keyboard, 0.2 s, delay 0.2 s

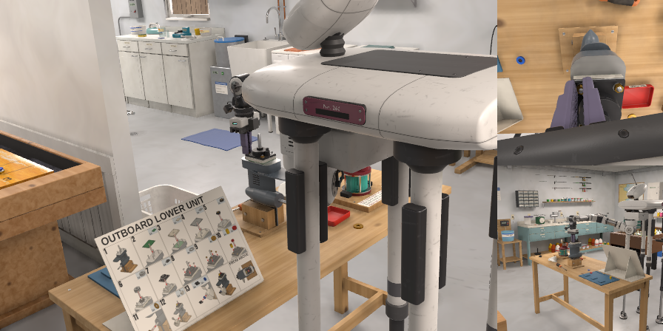R -47 579 1811, 0 100 0, 57 0 82, 9. Base. Camera 858, -2 33 94, 100 7 0

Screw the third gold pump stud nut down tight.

> z15
